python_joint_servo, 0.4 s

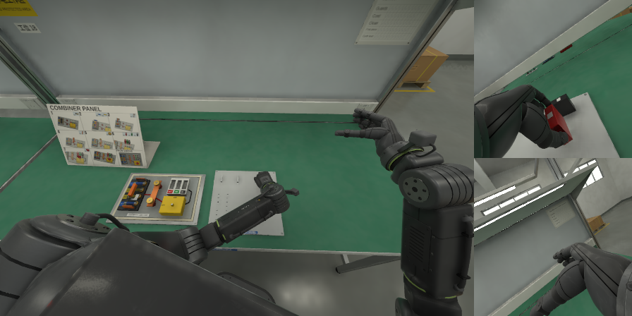R joints 22 24 -10 130 32 -60 85, 539 -110 1281, 42 87 -25, 91 -41 9, 81, tips 13 -10 103, 18 89 104, 3 90 105, -11 90 102, -24 88 86. L joints 14 0 -40 87 -40 -79 83, 523 53 918, 29 2 -96, -76 -61 -24, 27, tips 12 -11 104, 13 -63 105, 5 -38 53, -9 -35 47, -18 -35 43. Torso joints 883. Base. Camera 126 26 1548, 59 23 -77, 37 -93 0
right.servo_j([0.391, 0.422, -0.177, 2.268, 0.555, -1.050, 1.477])
right.gripper.move(0.081)
right.move_thumb(0.013, -0.010, 0.103)
right.move_index(0.018, 0.089, 0.104)
right.move_middle(0.003, 0.090, 0.105)
right.move_ring(-0.011, 0.090, 0.102)
right.move_little(-0.024, 0.088, 0.086)
left.servo_j([0.238, -0.008, -0.702, 1.527, -0.700, -1.386, 1.448])
left.gripper.move(0.027)
left.move_thumb(0.012, -0.011, 0.104)
left.move_index(0.013, -0.063, 0.105)
left.move_middle(0.005, -0.038, 0.053)
left.move_ring(-0.009, -0.035, 0.047)
left.move_little(-0.018, -0.035, 0.043)
torso.move(0.883)
base.move(0.000, 0.000, 0.000)

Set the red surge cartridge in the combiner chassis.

right.servo_j([0.392, 0.421, -0.178, 2.266, 0.554, -1.050, 1.476])
left.servo_j([0.040, 0.171, -0.570, 1.882, -0.740, -1.351, 1.214])
left.gripper.move(0.012)
left.move_thumb(0.014, -0.034, 0.100)
left.move_index(0.015, -0.042, 0.099)
left.move_middle(0.005, -0.037, 0.053)
